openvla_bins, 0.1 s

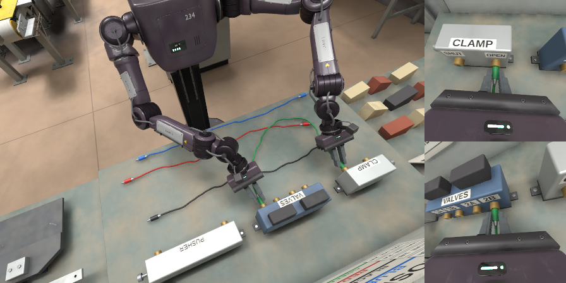R 159 194 720, 54 81 25, -84 52 15, 15. L 462 74 761, 38 89 26, -91 41 -5, 14. Base. Camera 783, -10 -54 -84

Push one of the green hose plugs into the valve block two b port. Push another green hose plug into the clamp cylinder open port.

128 128 128 128 128 128 61 128 128 128 127 129 128 63 128 128 128
